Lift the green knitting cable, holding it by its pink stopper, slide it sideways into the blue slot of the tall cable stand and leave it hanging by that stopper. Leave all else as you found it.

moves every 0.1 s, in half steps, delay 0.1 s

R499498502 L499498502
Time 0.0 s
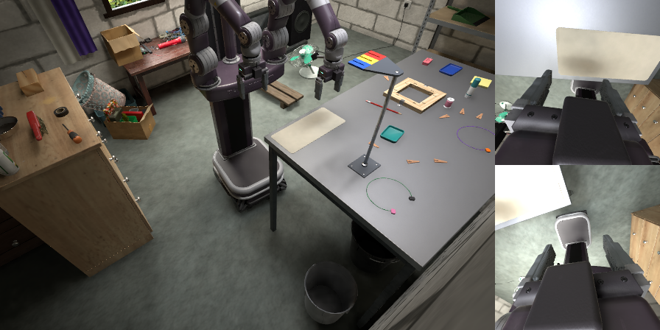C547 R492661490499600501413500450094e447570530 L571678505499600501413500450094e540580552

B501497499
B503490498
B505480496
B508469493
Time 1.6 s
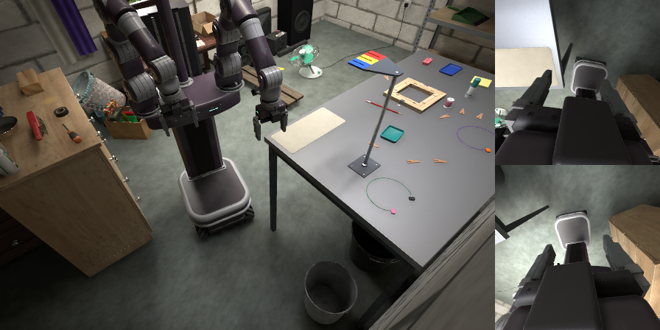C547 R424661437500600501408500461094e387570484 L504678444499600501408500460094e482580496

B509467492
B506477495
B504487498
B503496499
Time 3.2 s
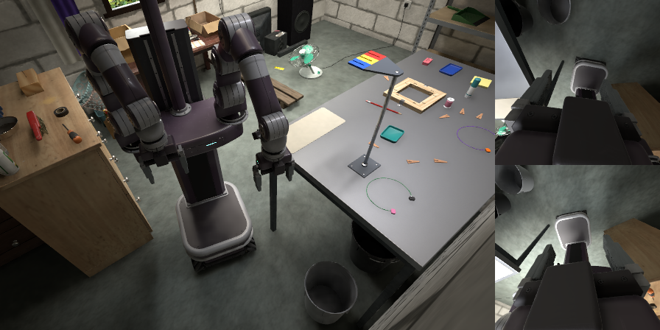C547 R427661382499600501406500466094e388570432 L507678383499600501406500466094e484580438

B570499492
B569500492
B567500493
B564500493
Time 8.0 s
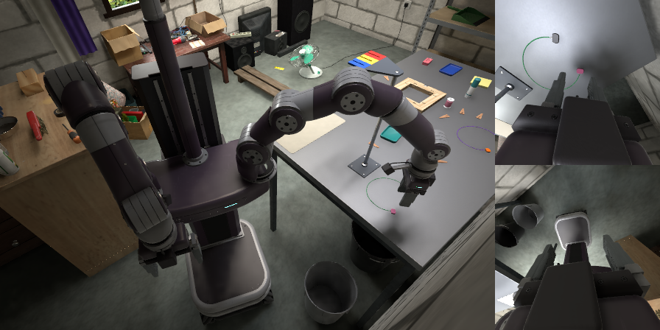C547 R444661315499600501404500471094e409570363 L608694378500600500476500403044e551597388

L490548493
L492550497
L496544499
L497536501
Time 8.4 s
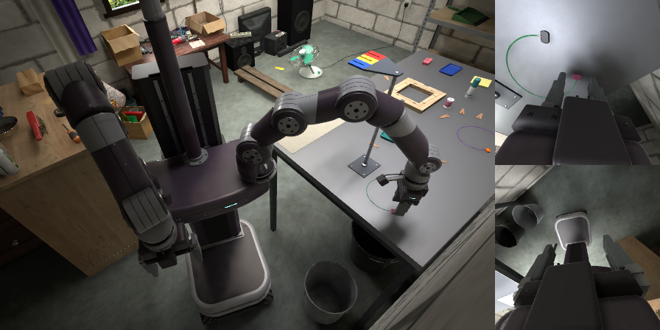C547 R445661314499600501404500471094e409570363 L606705376500600500476500403044e554601387

L497526501
L497516501
L497506501
hold
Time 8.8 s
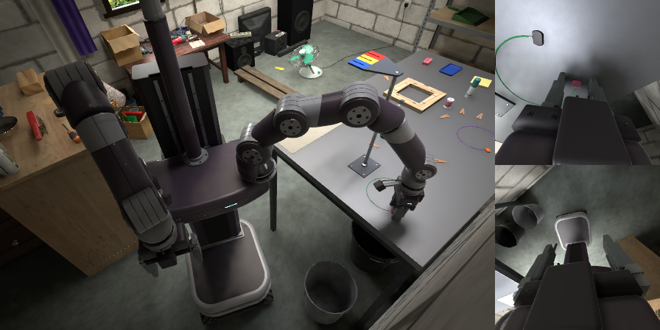C547 R444661314499600501404500471094e409570363 L606710376500600500476500403044e556605386

L499498502
L499498502500500500465
hold
hold
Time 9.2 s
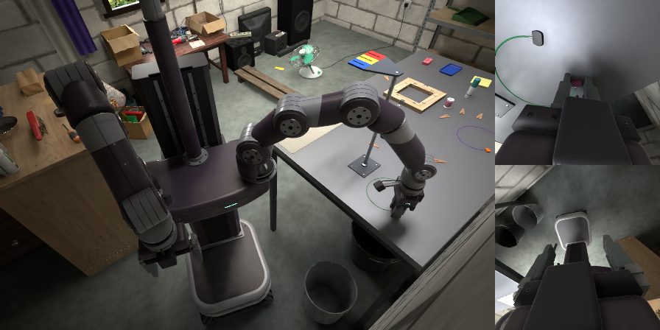C547 R444661314499600501404500471094e409570363 L606711377500600500476500403018e556605386

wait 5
L497496501
L497494501
hold
hold
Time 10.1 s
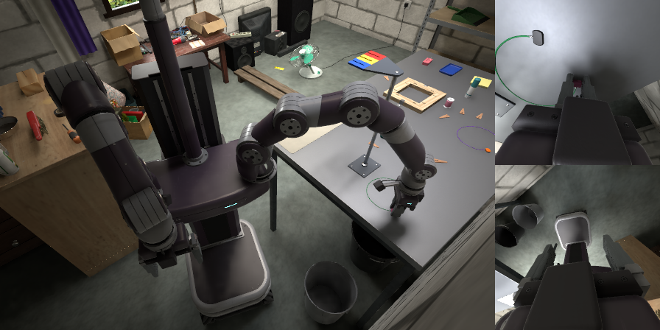C547 R444661314499600501404500471094e409570363 L606710376500600500476500403018e556605386

hold
L497472501498500499500
L497440501498500492500
L498410496493500471500
L500388493487502448500
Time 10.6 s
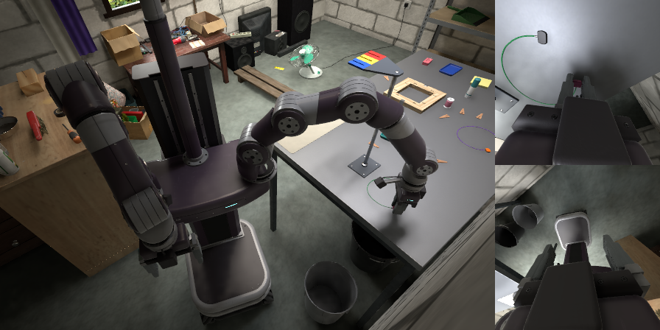C547 R445661314499600501404500471094e409570363 L606704376503600500476500403018e553601387

L499374490483502436500
L496372488483502436500
L493388488484502444500
Re500498500 L493406488486502452500e409474521
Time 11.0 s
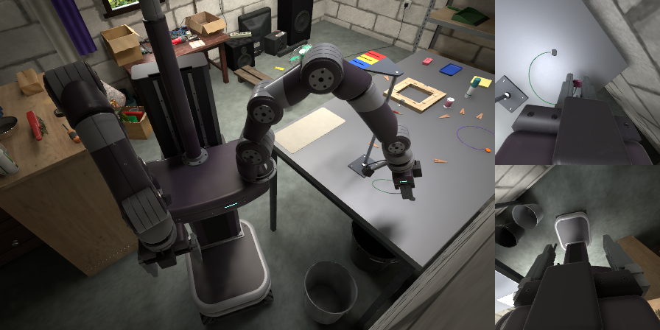C547 R444661315499600501404500471094e410570363 L606679374545589489475501403018e530581392

Re500496500 L495416489487502458500e404508522
Re500496500 L496432495491500467500e425516520
L495452497493502478500e459500511
Re500502500 L496466492494504484500
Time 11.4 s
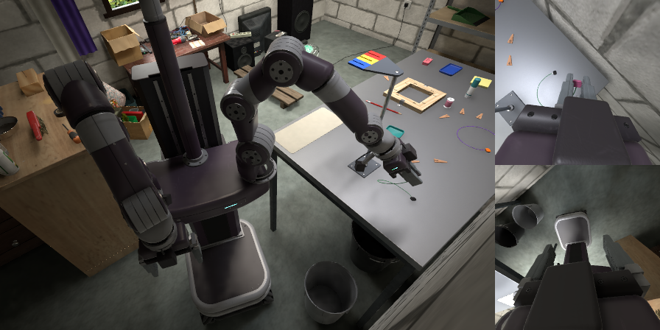C547 R444661315499600501404500471094e410569363 L605662373570569483475501403018e511580396

L496472492493504486500
L494468494493504486500
L493466496493504486500e485486504
Re501500498 L495468497496502485500e489486502
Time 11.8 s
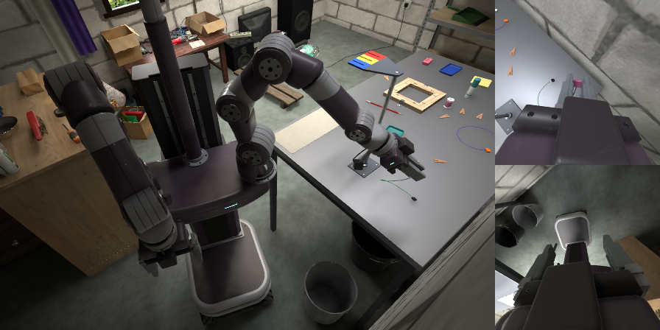C547 R444661315499600501404500471094e410570363 L605655371577559478473500404018e506578397

L495468497496502485500e489488502
L496464495492504483500e486492507
Re499502502 L492430490483514467500e480482508
L482398483474528452500e479478510
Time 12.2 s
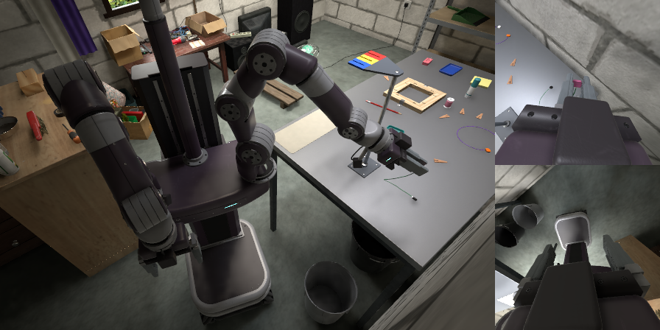C547 R444661314499600501404500471094e410569363 L604648370583549474471499404018e503576398

Re498504503 L476382479472536445500e492480509
L476382479474540449500e508482506
Re500500500 L477388480481544463500e507482507
L479392481488546478500
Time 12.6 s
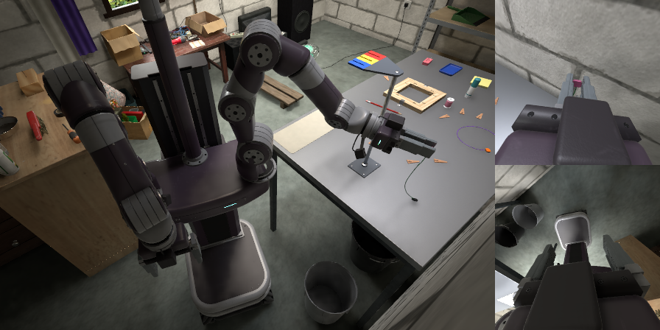C547 R444661315499600501404500471094e410569363 L600624366585510449449498414018e500571400

L483416489495540489500
L489438495499530497500
L494464498500516500500
hold
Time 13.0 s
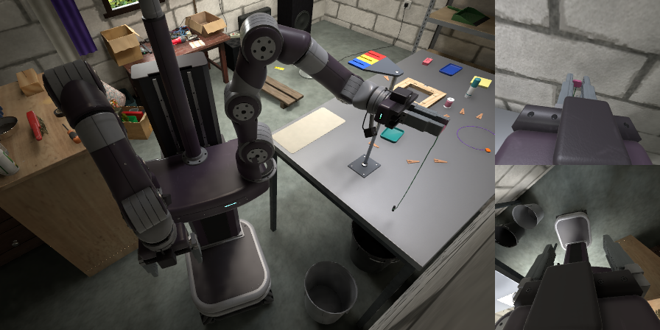C547 R444661315499600501404500471094e410569363 L597606363568500426426500432018e499569401

hold
hold
hold
hold
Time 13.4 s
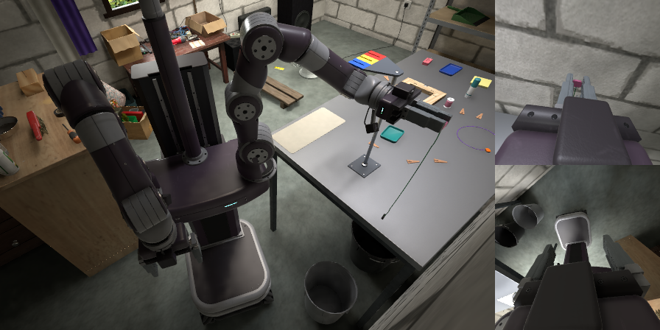C547 R444661315499600501404500471094e410569363 L597604363566500425425499434018e500568401

B496499499
B488497498
B478494497
B470492496
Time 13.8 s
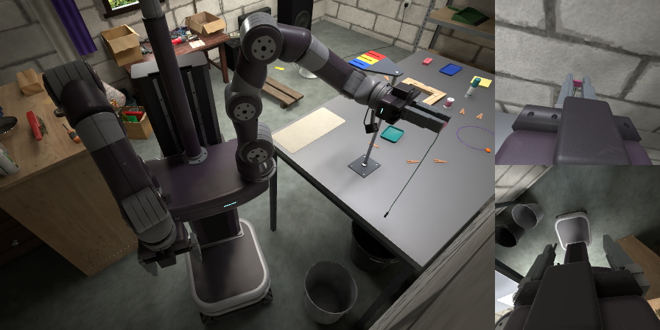C547 R443661316499600501404500471094e408569365 L596605364566500425425500434018e498568403

B462490494
B454489493
B448487492
B443486491
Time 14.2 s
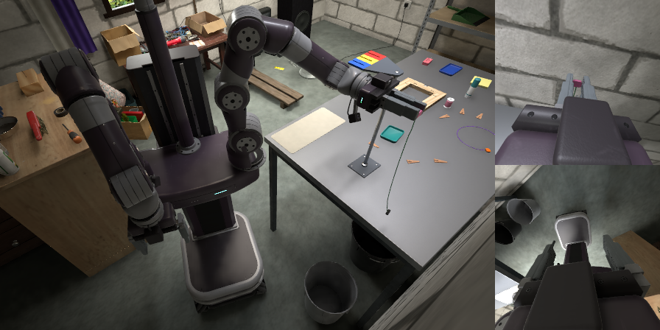C547 R433661330499600501404500473094e399569380 L586604376565500424424500435018e490568416

B439484491
B435484491
B433483490
B432483489
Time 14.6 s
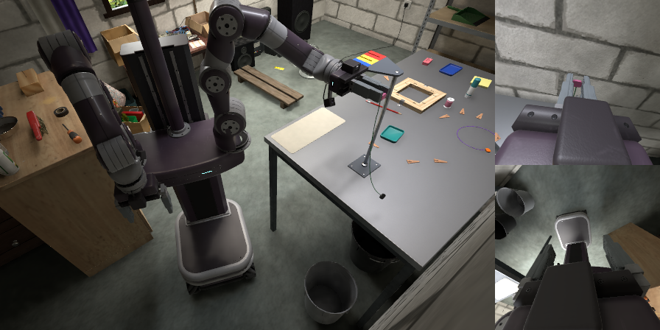C547 R418661354499600501403500476094e385569404 L572604396563500422422500437018e477568438

B433483490
B435484490
B438485491
B441485491
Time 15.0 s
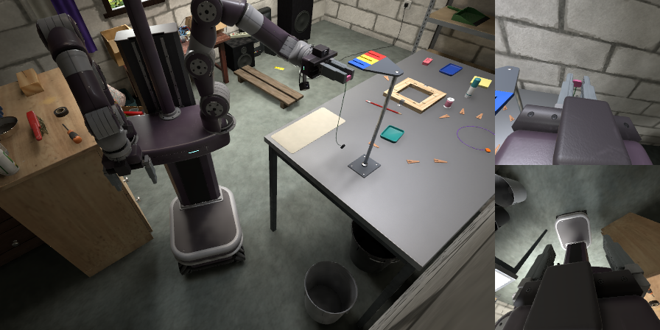C547 R401661381500600501402500479094e370569432 L556604418560500420420499440018e463568463

B446486492
B453488493
B461490494
B468492495
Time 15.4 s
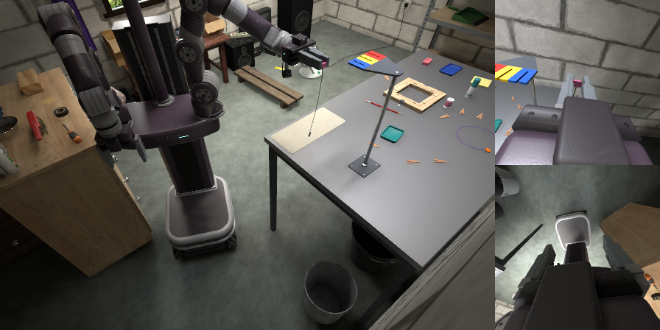C547 R388661403500600500402500481094e359569455 L544604437558499419419499442018e452568483

B476494496
B485496498
L501500496
hold
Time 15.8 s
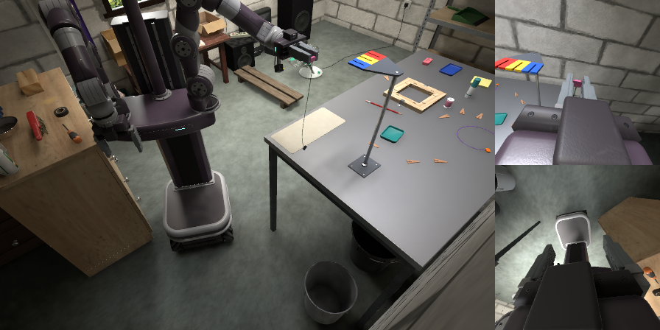C547 R382661414500600500402500482094e354569465 L539604445557499418418499443018e447568493

hold
hold
hold
hold
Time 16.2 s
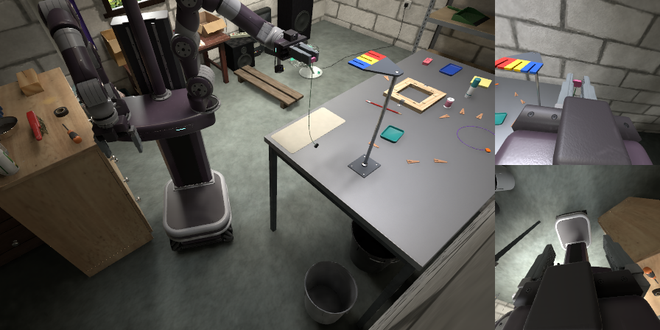C547 R383661413499600501402500482094e354569465 L540604444557500418418499443018e447568493

hold
hold
hold
hold
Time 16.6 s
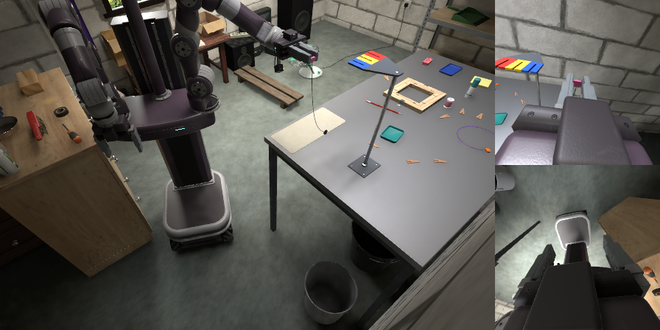C547 R383661413500600501402500482094e354569465 L539604444557500418418499443018e447568493

hold
hold
hold
hold
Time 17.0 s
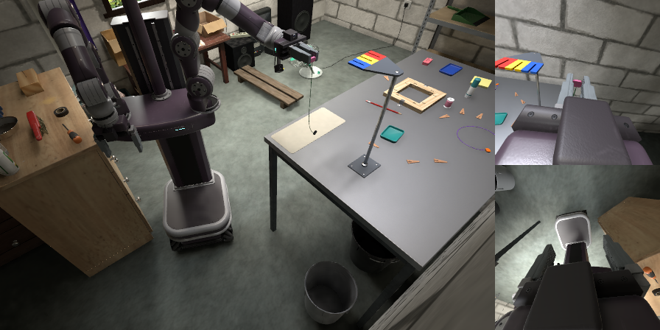C547 R383661413500600501402500482094e354569465 L539604444557500418418499443018e447568493

hold
hold
hold
hold
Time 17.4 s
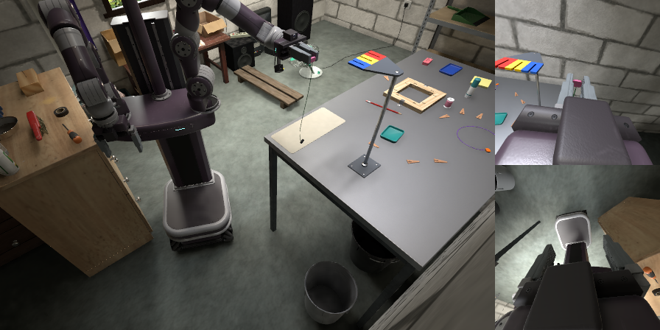C547 R383661413500600501402500482094e354569465 L539604444557500418418499443018e447568493

hold
hold
hold
hold
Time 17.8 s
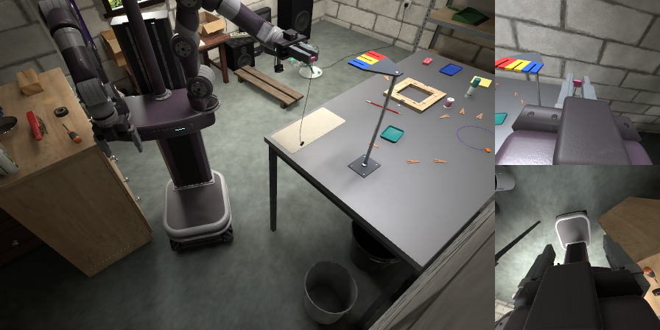C547 R383661413500600501402500482094e354569465 L539604444557500418418499443018e447568493

hold
hold
hold
hold
